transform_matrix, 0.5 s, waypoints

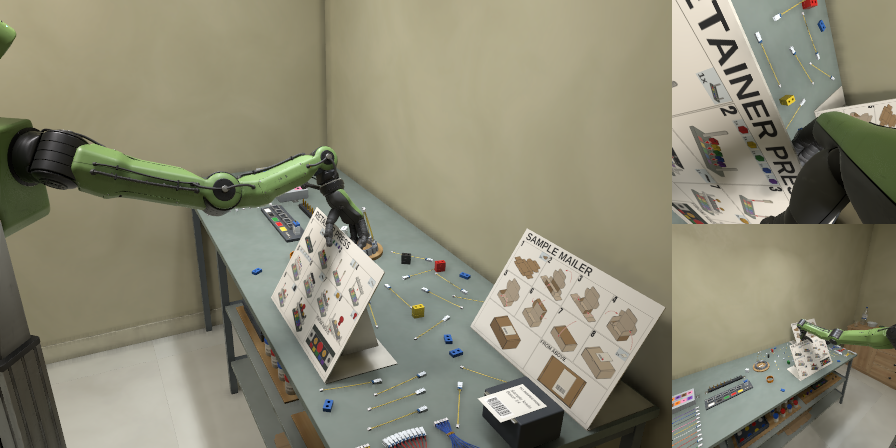R 389 -691 241, -72 -7 -69, 54 -68 -49, 55, tips 15 11 125, 21 81 126, 4 81 125, -12 82 122. Base. Camera -932 -1071 913, 88 26 -41, 28 -96 -1
matrix: 0.439 0.537 -0.720 0.389 0.725 -0.685 -0.068 -0.691 -0.530 -0.493 -0.690 0.241; gripper: 0.055; thumb: 0.015 0.011 0.125; index: 0.021 0.081 0.126; middle: 0.004 0.081 0.125; ring: -0.012 0.082 0.122
base: 0.000 0.000 0.000

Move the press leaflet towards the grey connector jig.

matrix: 0.439 0.543 -0.716 0.389 0.727 -0.683 -0.072 -0.692 -0.528 -0.489 -0.695 0.241; gripper: 0.040; thumb: 0.015 0.018 0.125; index: 0.021 0.072 0.126; middle: 0.004 0.072 0.125; ring: -0.012 0.073 0.122
